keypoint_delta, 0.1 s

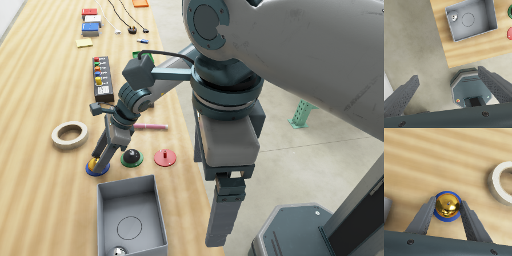R -251 652 527, -50 85 -16, -31 0 95, 52. L 41 336 222, 0 100 0, -10 0 99, 128. Camera 679, 4 69 73, 100 -5 0

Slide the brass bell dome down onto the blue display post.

R501501500504501486495501514 L500500500500500500500500500
